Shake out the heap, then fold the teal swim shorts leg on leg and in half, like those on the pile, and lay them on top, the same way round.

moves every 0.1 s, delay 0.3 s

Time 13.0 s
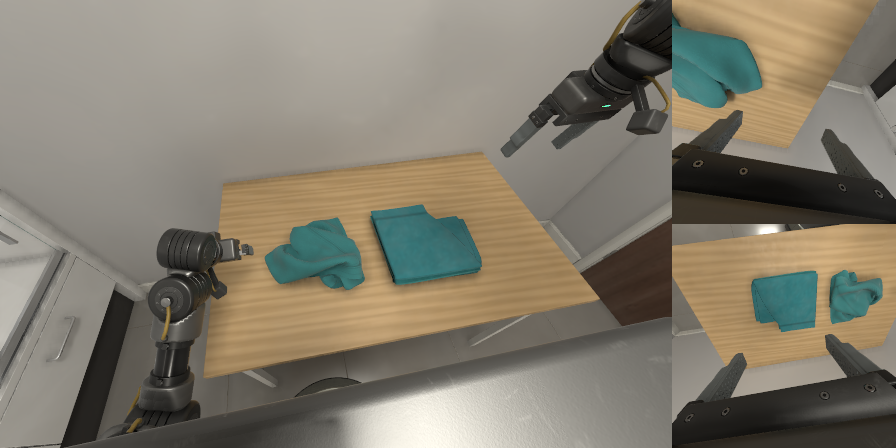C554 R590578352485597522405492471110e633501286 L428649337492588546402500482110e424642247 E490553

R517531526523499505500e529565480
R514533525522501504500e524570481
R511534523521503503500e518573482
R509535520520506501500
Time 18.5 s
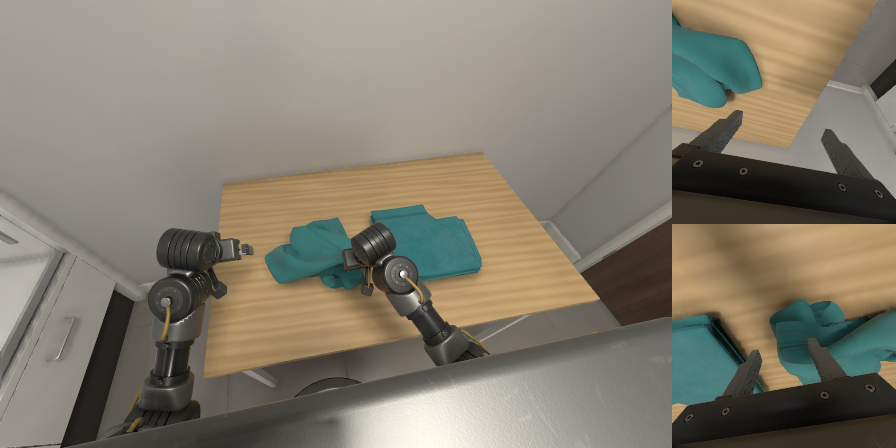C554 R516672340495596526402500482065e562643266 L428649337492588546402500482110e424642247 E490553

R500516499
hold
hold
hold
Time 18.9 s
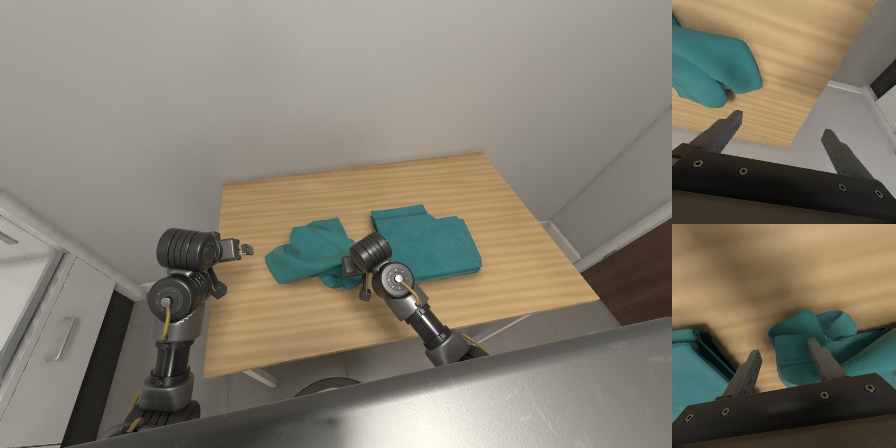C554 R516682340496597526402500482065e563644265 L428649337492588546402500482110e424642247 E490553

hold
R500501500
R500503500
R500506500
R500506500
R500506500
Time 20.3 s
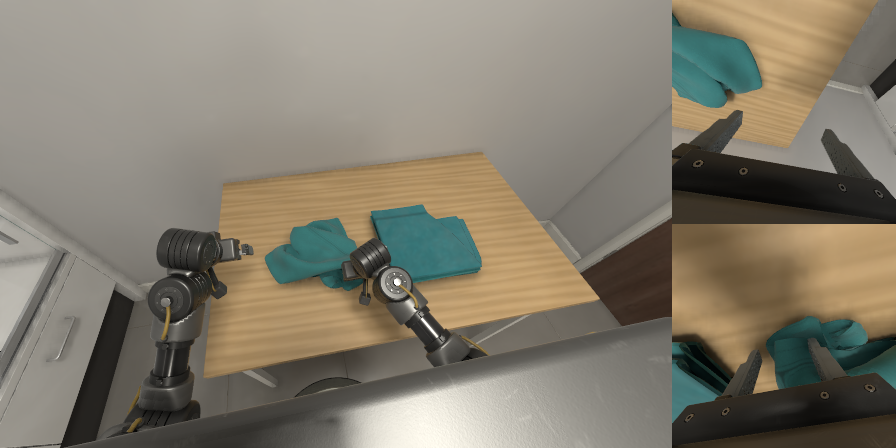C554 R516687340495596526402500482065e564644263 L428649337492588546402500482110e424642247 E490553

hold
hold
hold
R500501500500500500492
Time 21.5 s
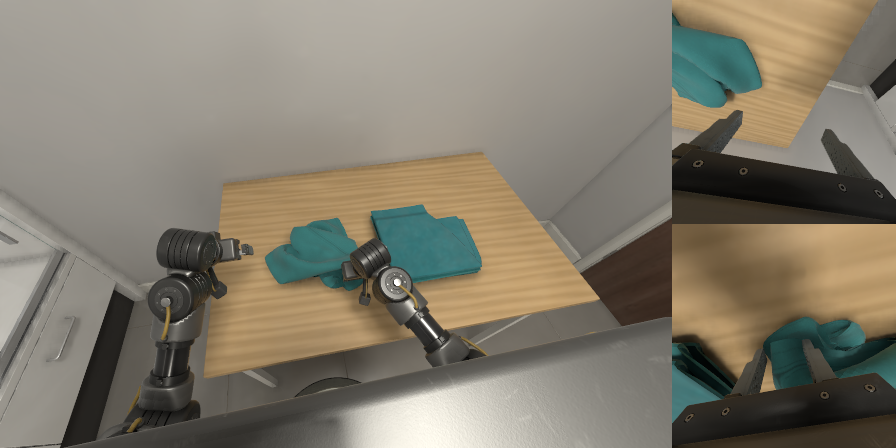C554 R516687340495596526402499482049e564644263 L428649337492588546402500482110e424642247 E490553

R501500501500500500490
hold
R500501500
R500501500500500500490
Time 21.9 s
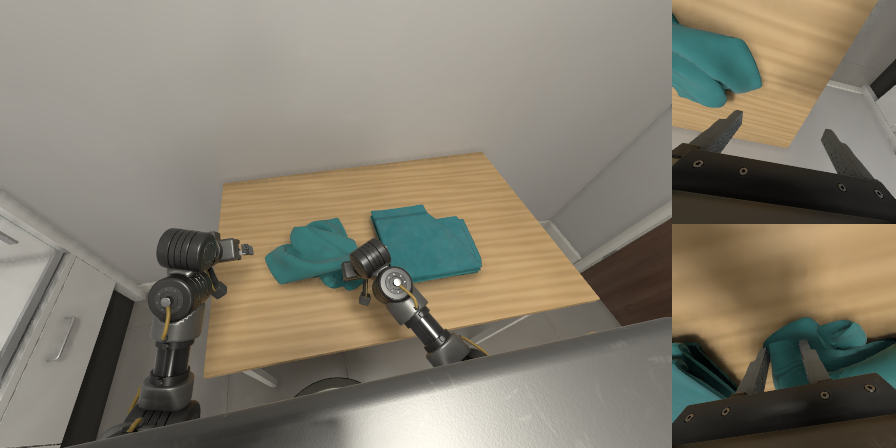C554 R516687340495596526402500482039e564644263 L428649337492588546402500482110e424642247 E490553

R500501500500500500490
R500500500500500500503
hold
R500500500500500500490
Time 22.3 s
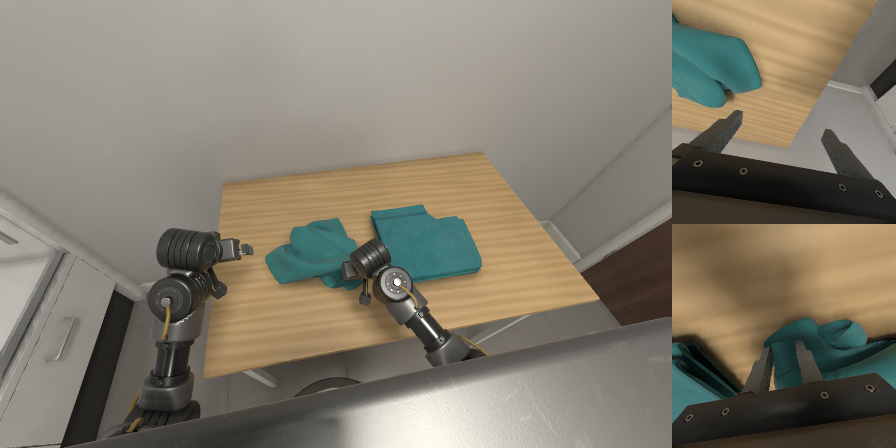C554 R516687340495596526402500482029e564644263 L428649337492588546402500482110e424642247 E490553

R500500500500500500490
R500500500500500500490
hold
hold
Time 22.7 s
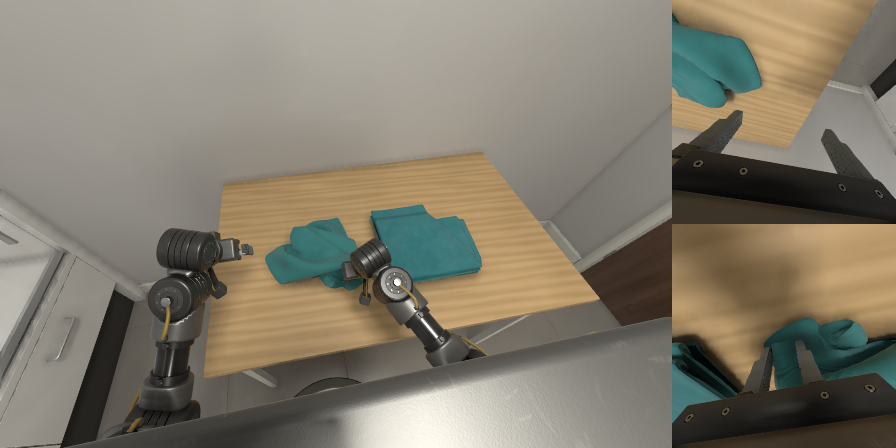C554 R516687340495596526402499482032e563644263 L428649337492588546402500482110e424642247 E490553

hold
R500501500500501500490
R500501500500501500490
R500500500500500500490
hold
R500500500500500500495
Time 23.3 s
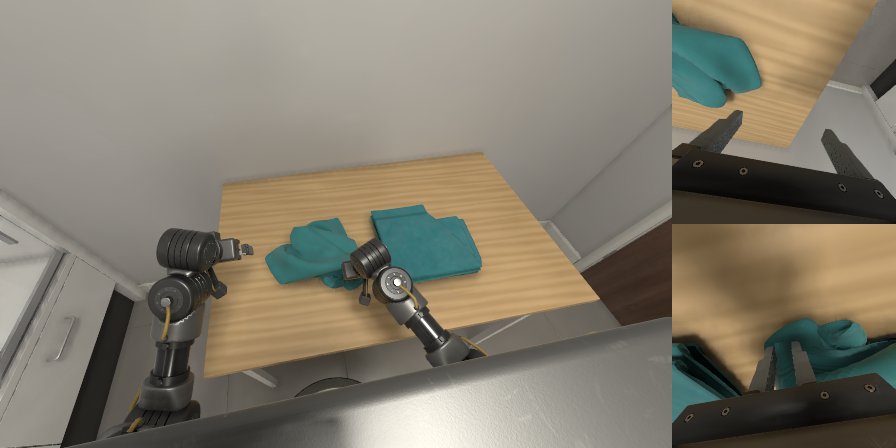C554 R516687340495596526402499482022e563644263 L428649337492588546402500482110e424642247 E490553

hold
R501500500500500499503
hold
hold
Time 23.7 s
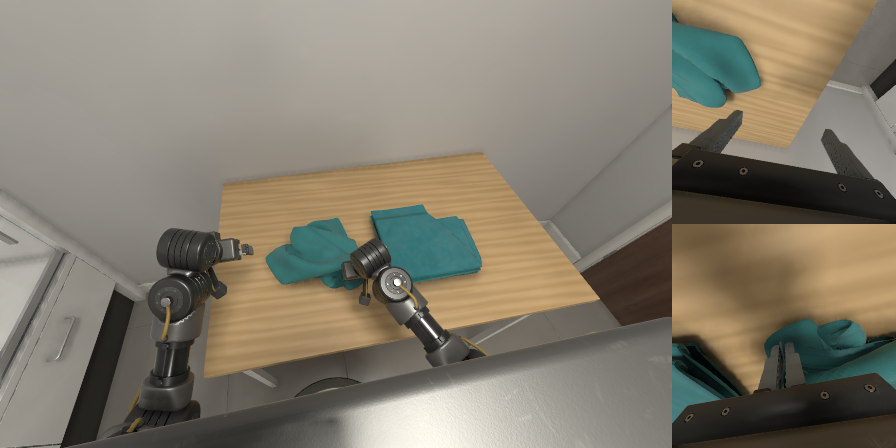C554 R516687340495596526402499482006e563644263 L428649337492588546402500482110e424642247 E490553

R500500500500500500497
hold
hold
R500501500
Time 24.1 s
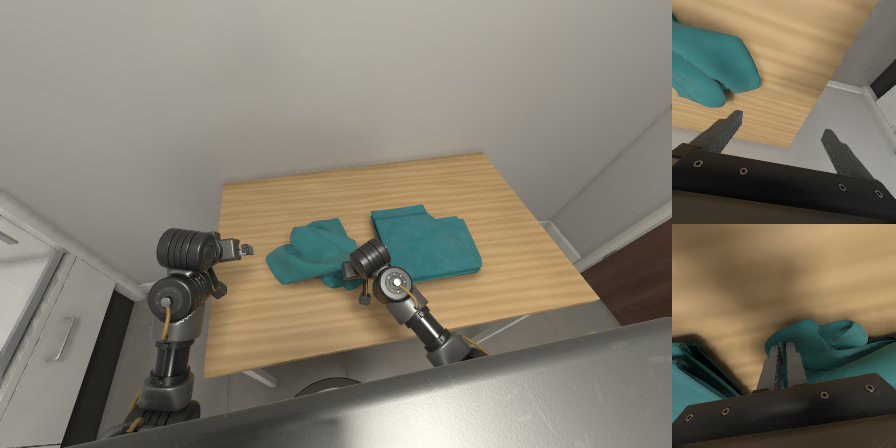C554 R516687340495596526402500482009e564644263 L428649337492588546402500482110e424642247 E490553

hold
hold
R500500500500500500490
hold
hold
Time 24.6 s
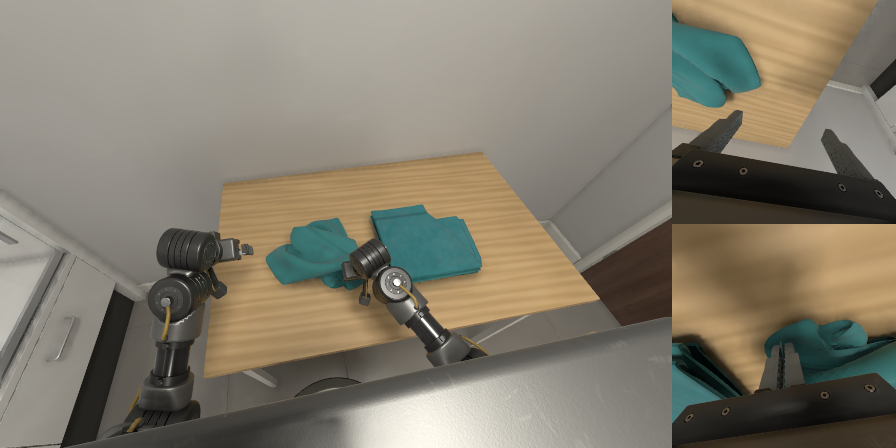C554 R516687340495596526402500482005e564644263 L428649337492588546402500482110e424642247 E490553

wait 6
R495484507503500501500
R490469515507500502500
R487458520510500502500
R487459520510500502500
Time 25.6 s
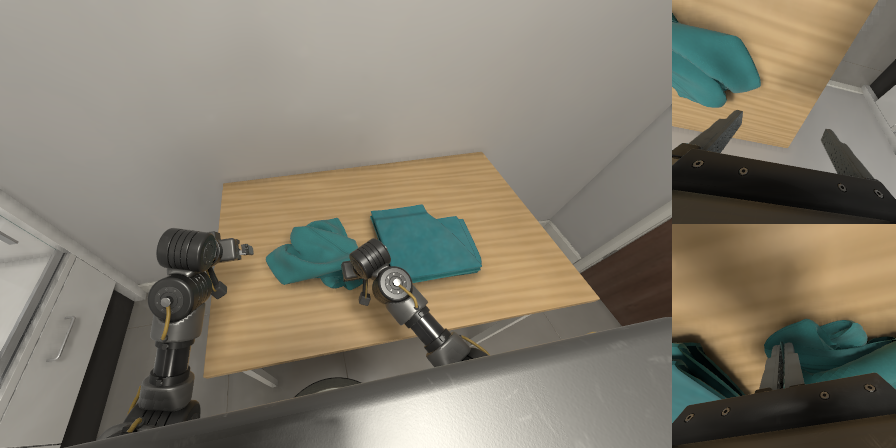C554 R516687340495596526402500482004e564644263 L428649337492588546402500482110e424642247 E490553

R487458520510500502500
R487458520510500502500
R487457520510500502500
R487458519510500502500
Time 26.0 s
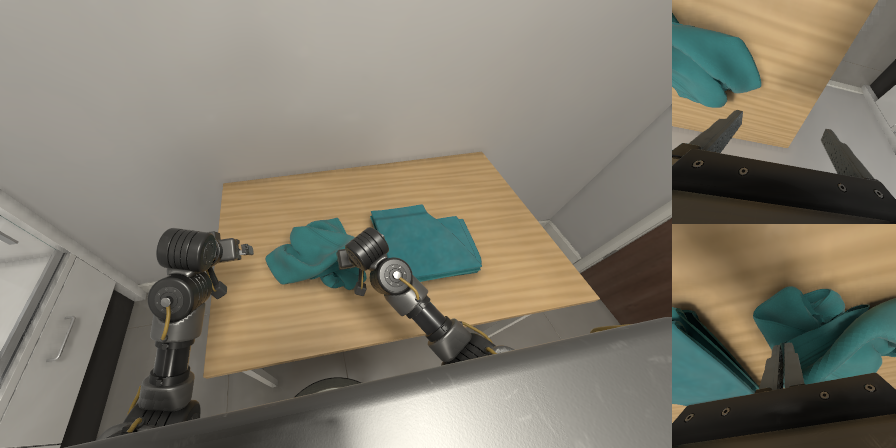C554 R512674346493593536402500482004e566642271 L428649337492588546402500482110e424642247 E490553

R487458519510500502500
R488458519510500502500
R487457520509499502500
R487457520509500502500
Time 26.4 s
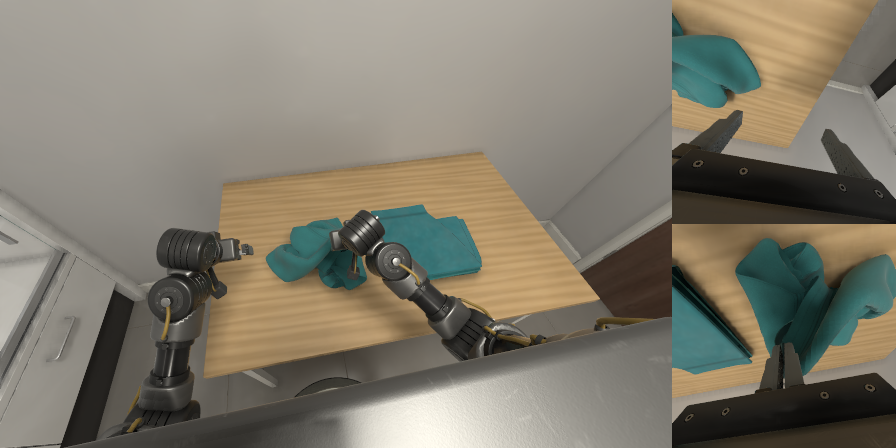C554 R506657354491587549402500482004e568638283 L428649337492588546402500482110e424642247 E490553

R487456521508500502500
R488456521508500502500
R487455521509500502500
R487456520509500502500
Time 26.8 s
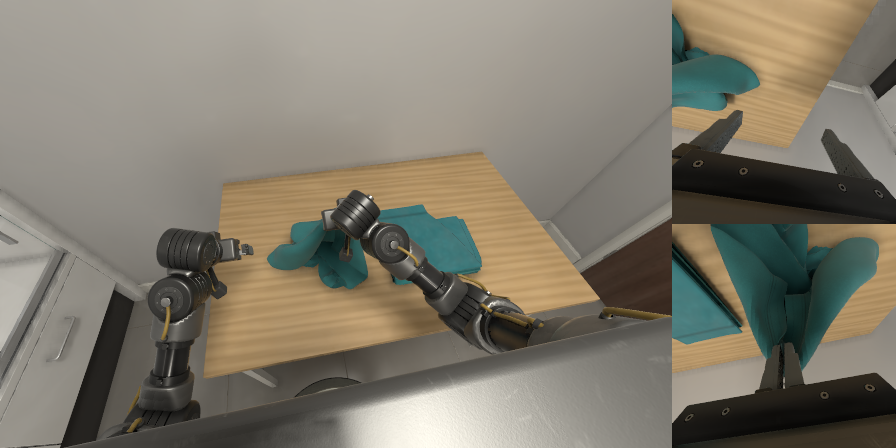C554 R502643361489581558402500482004e567633295 L428649337492588546402500482110e424642247 E490553

R488456521509500502500
R488456521509499502500
R488455520509500502500
R487455520509500502500
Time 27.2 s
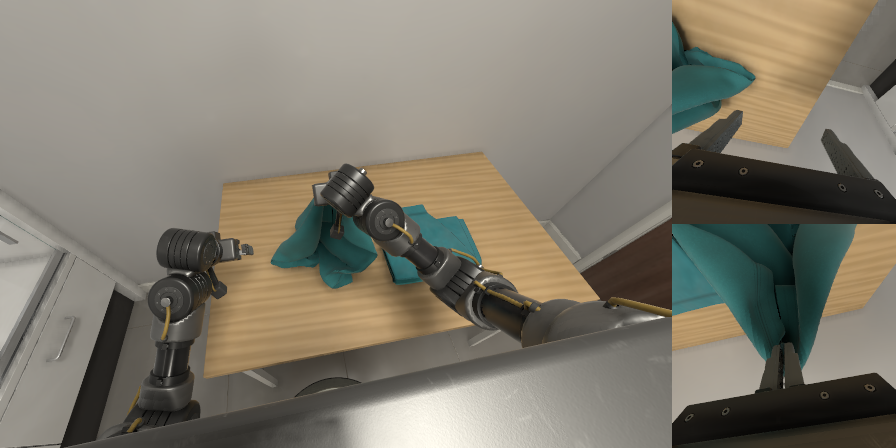C554 R497623370488572568402500483004e563626306 L428649337492588546402500482110e424642247 E490553

R487455520509500502500
R488455520509500502500
R490455517509500502500
R492455514509500502500
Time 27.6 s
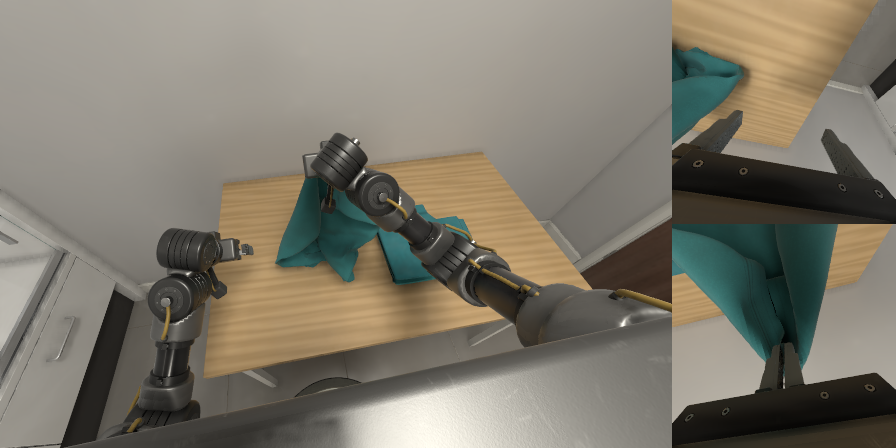C554 R492606378486564576402499482004e558617315 L428649337492588546402500482110e424642247 E490553

R493454512509499501500
R494455512509500502500
R493455512509500502500
R493455512509500502500
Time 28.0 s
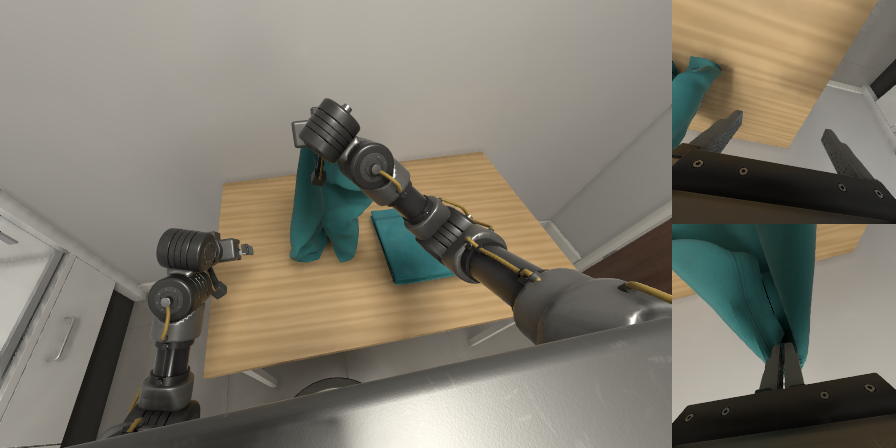C554 R488589386485554583402499482004e555607324 L428649337492588546402500482110e424642247 E490553

R493455512508499502500
R494454512509500502500
R494454512509500502500
R494455512509500502500
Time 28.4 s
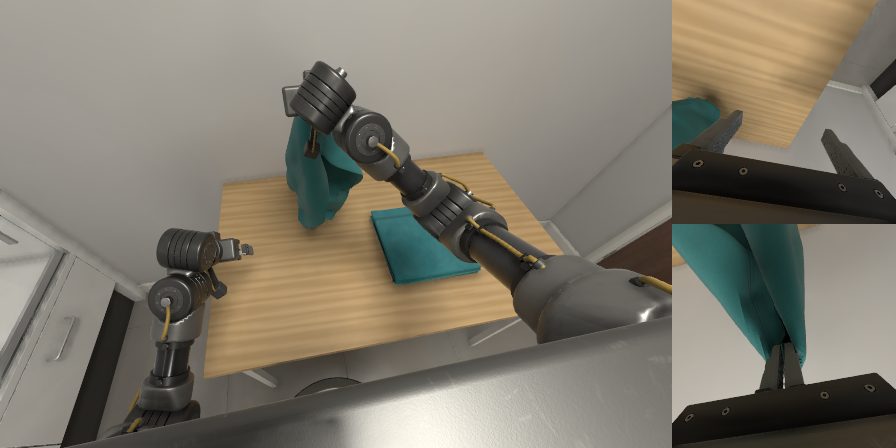C554 R485571390484544588402500482004e552597330 L428649337492588546402500482110e424642247 E490553

R494455512509500502500
R494457511508500501500
R496471506506500501500
hold
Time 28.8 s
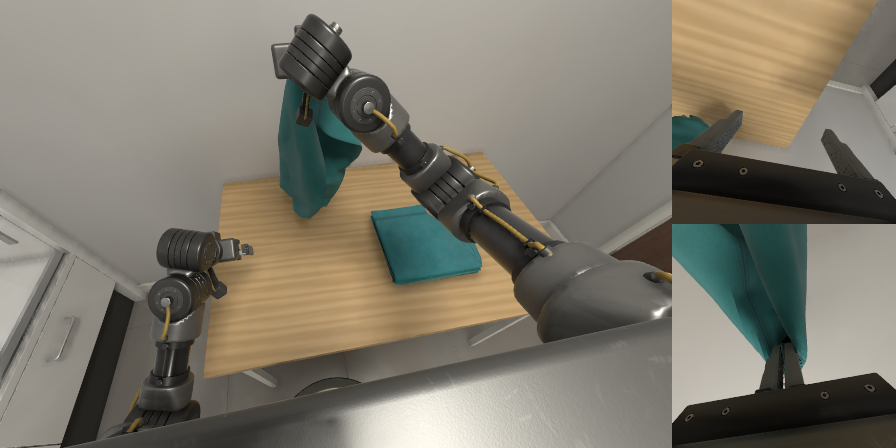C554 R483556395483535592402500482004e550587335 L428649337492588546402500482110e424642247 E490553

hold
R501499500
hold
hold
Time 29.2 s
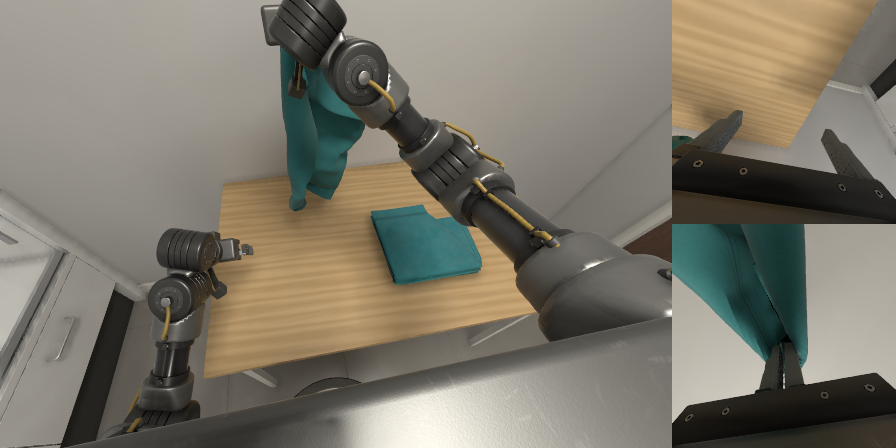C554 R481542399483526595402500482004e549579338 L428649337492588546402500482110e424642247 E490553

hold
hold
hold
hold
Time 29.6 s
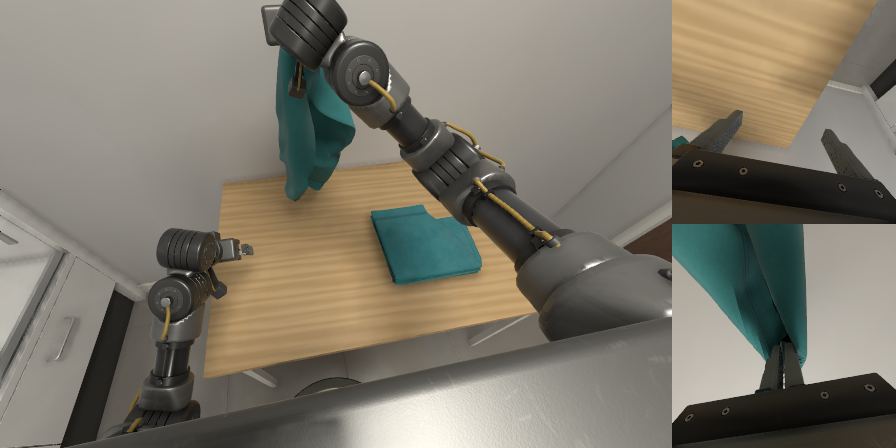C554 R481542399483526595402500482004e549579338 L428649337492588546402500482110e424642247 E490553

R500465500
R500445499
R499490498
R499554498
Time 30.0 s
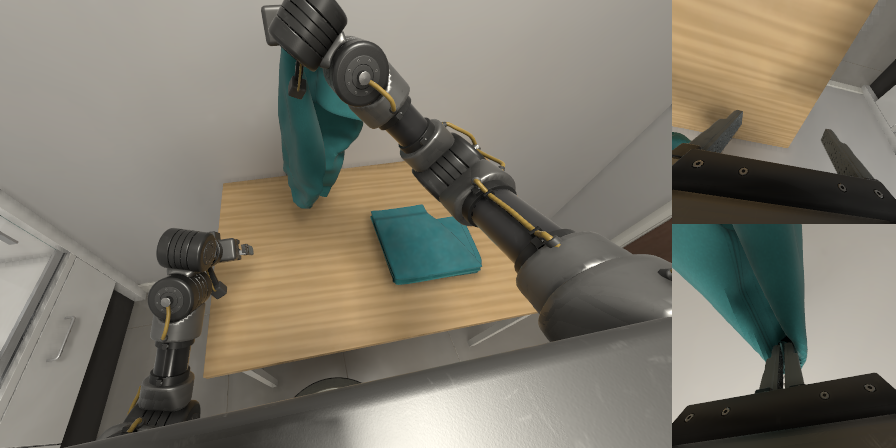C554 R481542399483526595402500482004e549579338 L428649337492588546402500482110e424642247 E490553

R502524501
R505457503
R501479499
R495544495
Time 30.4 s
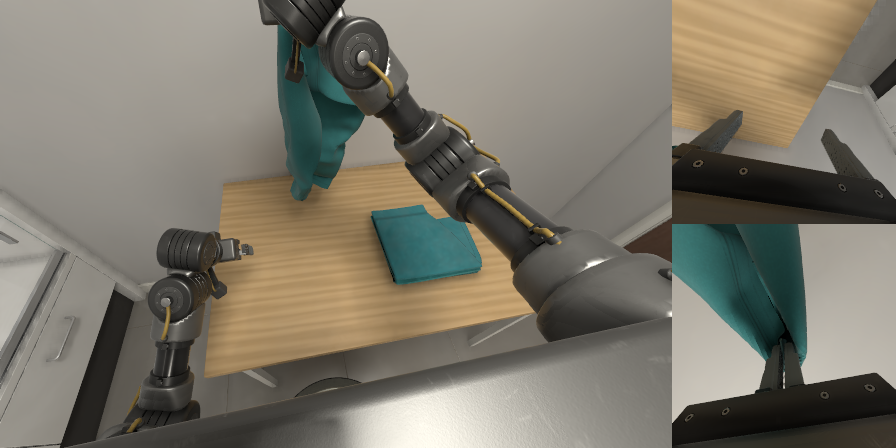C553 R481540399483526595402500482004e549577339 L429649338492588546402500482110e425642247 E490553

R497522498
R504457503
R504480501
R498552496
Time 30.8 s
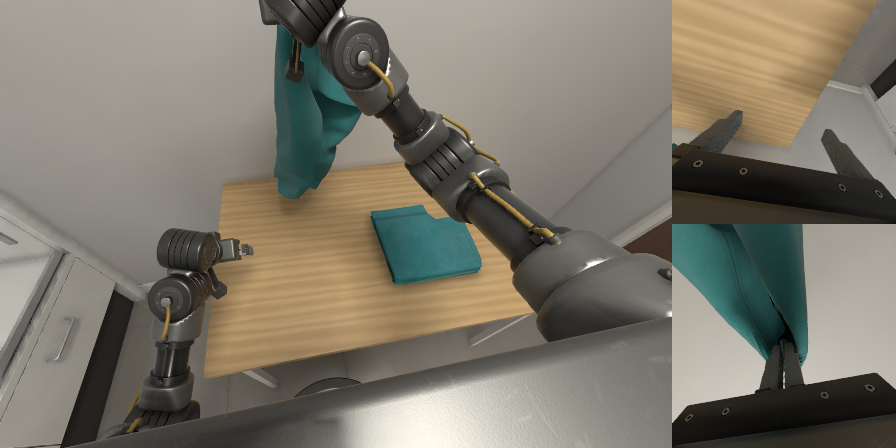C553 R481540399483526595402500482004e549578339 L429649338492588546402500482110e425642247 E490553

R498556497
R503509501
R503485501
R499492498
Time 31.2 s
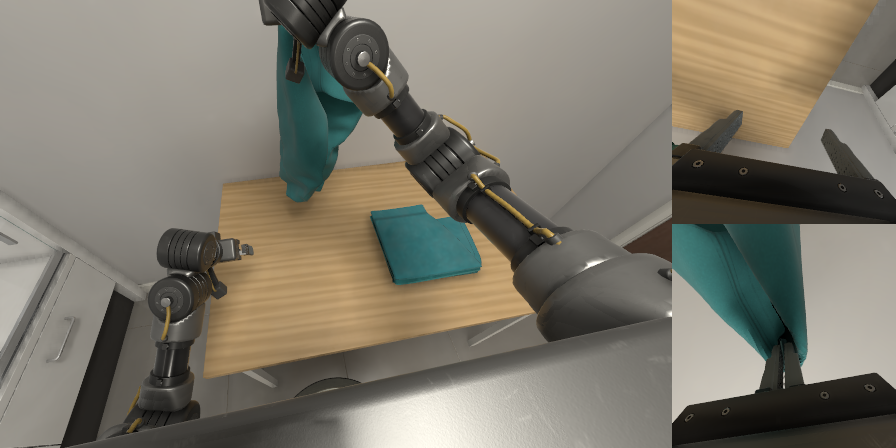C554 R481536399482526595402499482004e548578338 L428649337492588546402500482110e424642247 E490553

hold
hold
hold
hold
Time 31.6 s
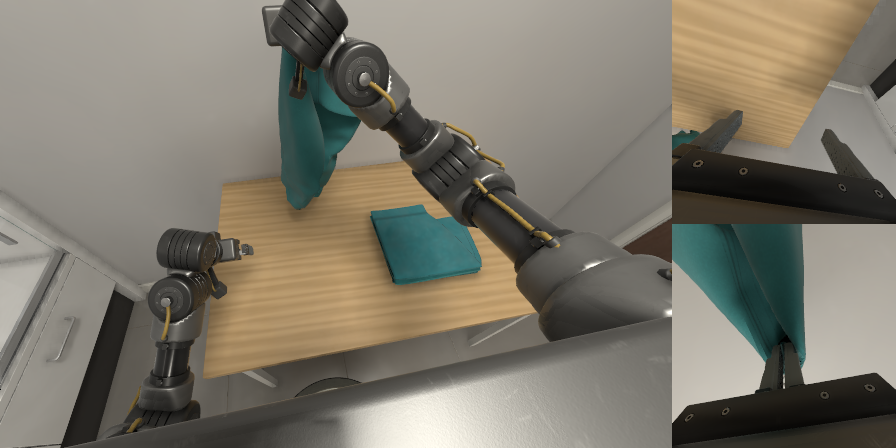C554 R481542399482526595402499482004e549579338 L428649337492588546402500482110e424642246 E490553

hold
hold
R498498498
hold
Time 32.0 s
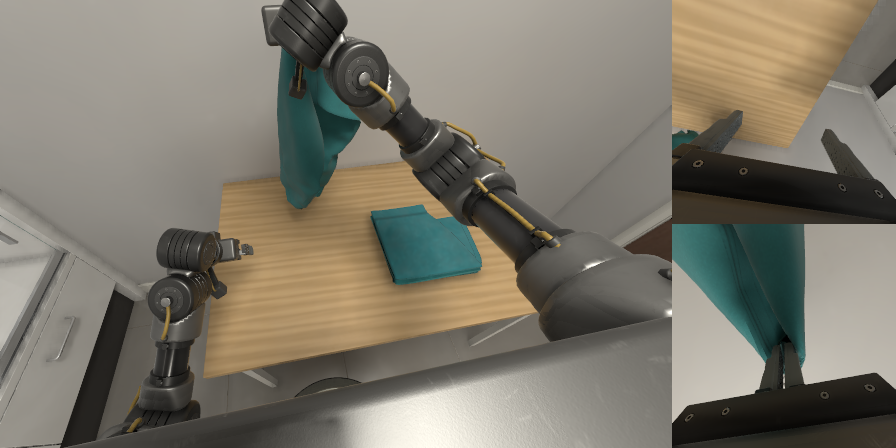C554 R481542399483526595402499482004e549579338 L428649337492588546402500482110e424642246 E490553

hold
hold
hold
hold
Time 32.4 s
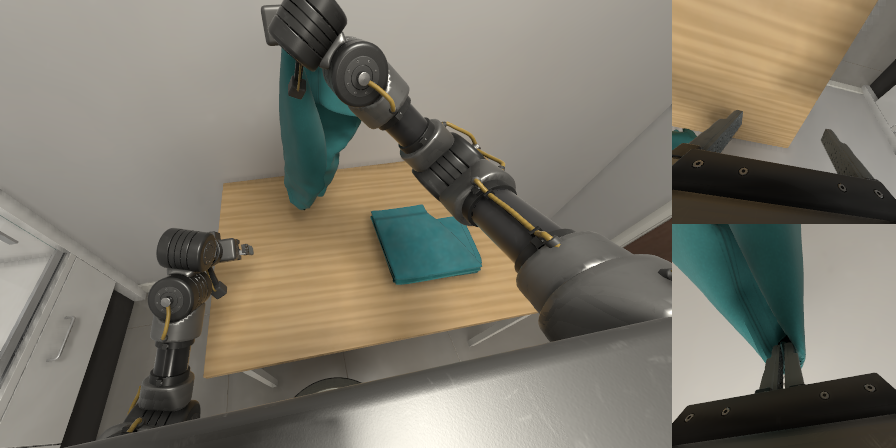C554 R481542399483526595402500482004e549578338 L428649337492588546402500482110e424642247 E490553

E509490
E527471
E543454
E543454
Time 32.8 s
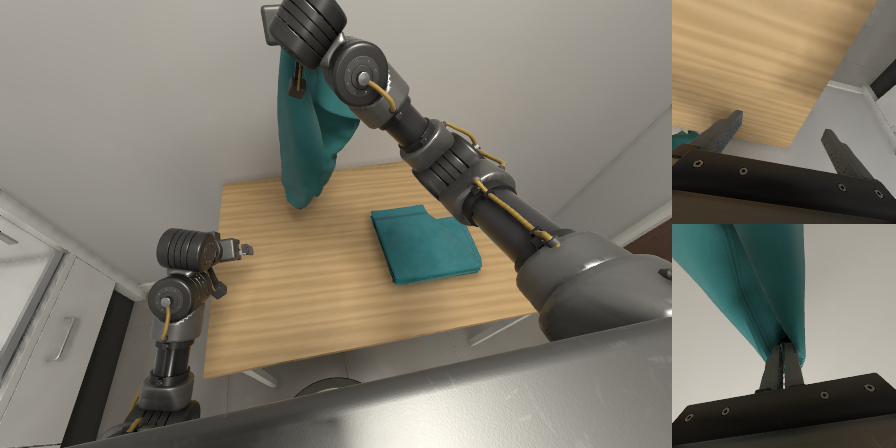C554 R481542399483526595402500482004e549578338 L428649337492588546402500482110e424642247 E490553

hold
hold
hold
hold
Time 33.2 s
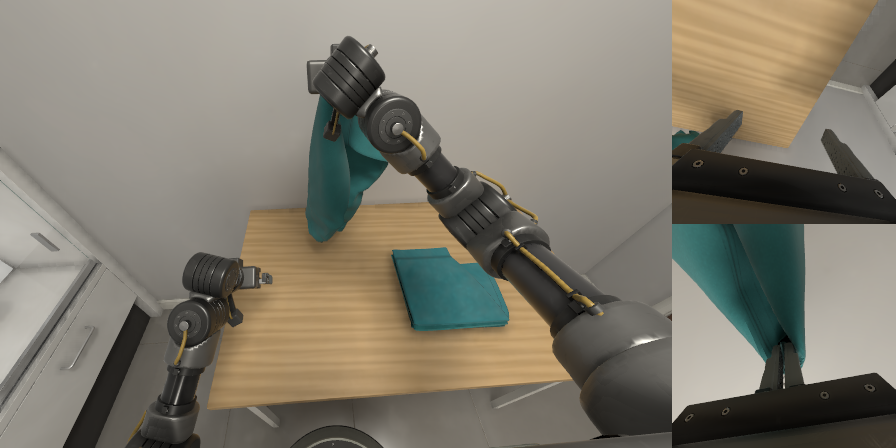C545 R503545397496526596400500496004e563581328 L443652344498588547400500496110e427645255 E497545

hold
hold
hold
hold
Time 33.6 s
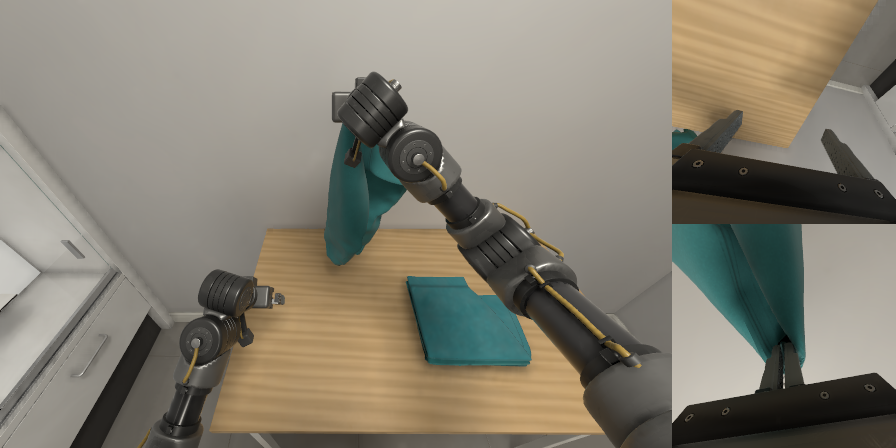C542 R511546396500526597400500500004e567582324 L449653346500588547400500501110e428646257 E500542

hold
hold
hold
hold
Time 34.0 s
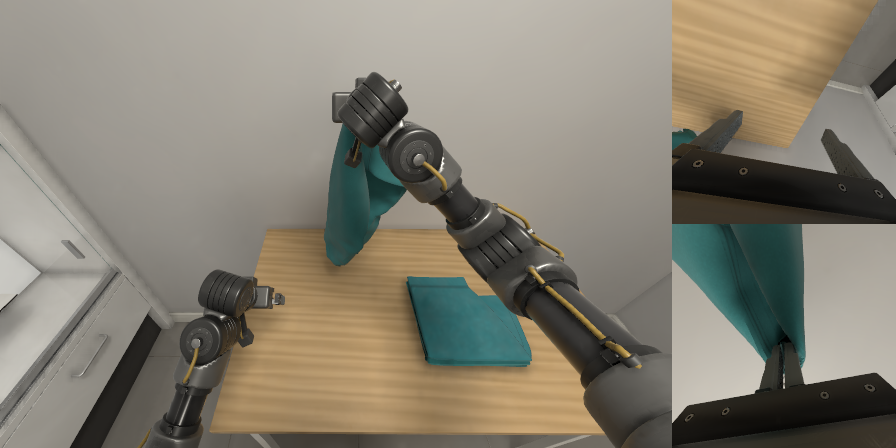C542 R512546396500526597400500500004e567582324 L449653346500588547400500501110e428646257 E500542

hold
hold
hold
hold
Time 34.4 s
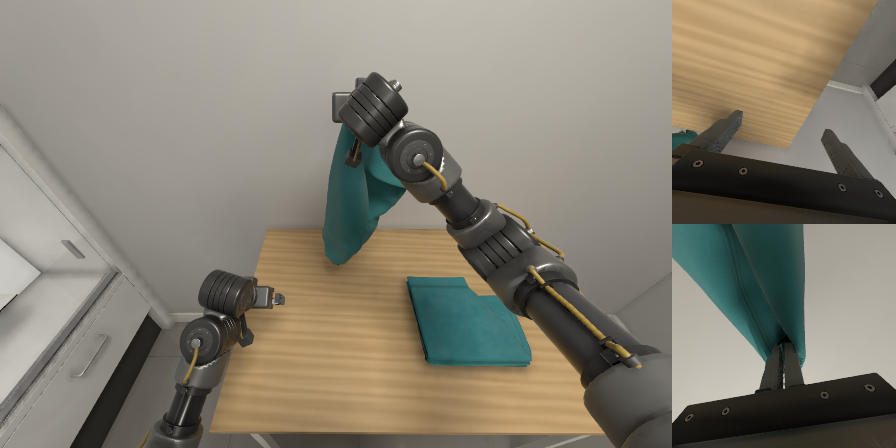C542 R512546396500526597400500500004e567582324 L449653346500588547400500501110e428646257 E500542

hold
hold
hold
hold
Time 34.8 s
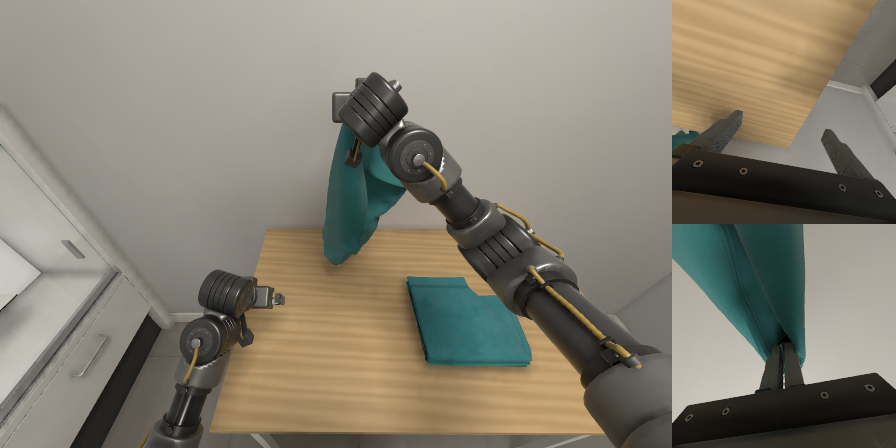C542 R512546396500526597400500500004e567582324 L449653346500588547400500501110e428646257 E500542

hold
hold
hold
hold
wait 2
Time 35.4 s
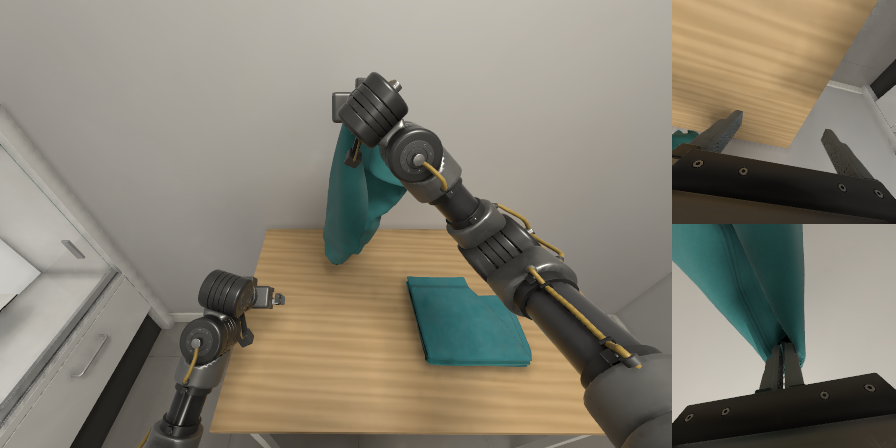C542 R512546396500526597400500500004e567582324 L449653346500588547400500501110e428646257 E500542

hold
hold
hold
hold
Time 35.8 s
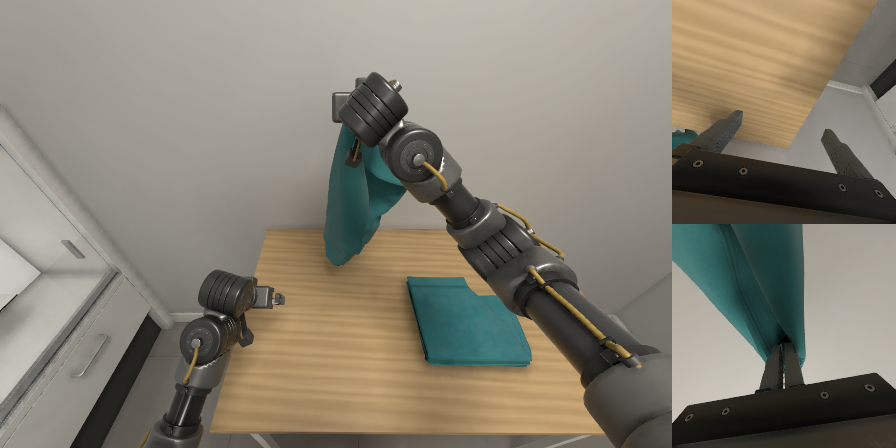C542 R512546396500526597400500500004e567582324 L449653346500588547400500501110e428646257 E500542

hold
hold
hold
hold
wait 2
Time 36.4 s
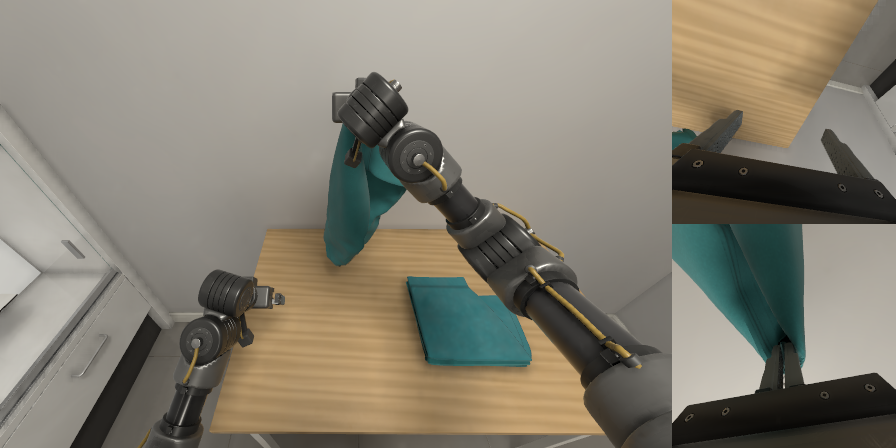C542 R512546396500526597400500500004e567582324 L449653346500588547400500501110e428646257 E500542

hold
hold
hold
hold
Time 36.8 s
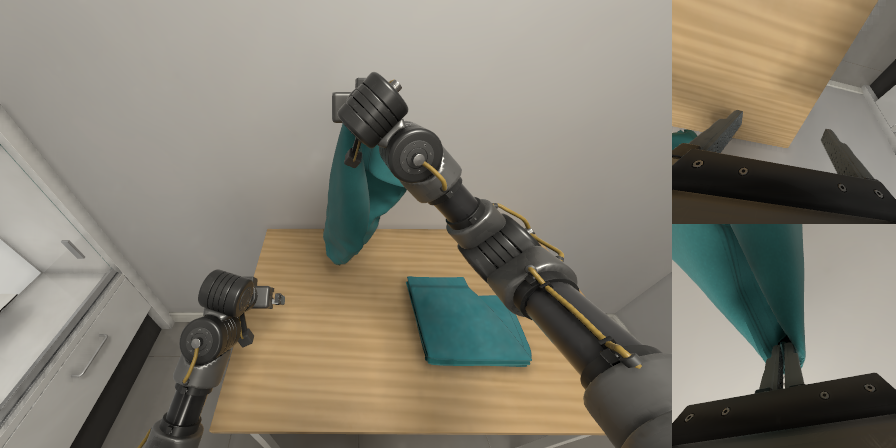C542 R512546396500526597400500500004e567582324 L449653346500588547400500501110e428646257 E500542

hold
hold
hold
hold
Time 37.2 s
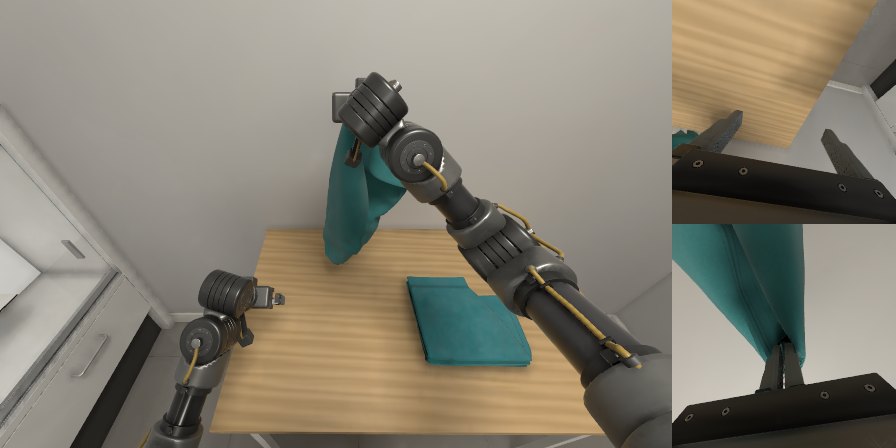C542 R512546396500526597400500500004e567582324 L449653346500588547400500501110e428646257 E500542

hold
hold
hold
hold
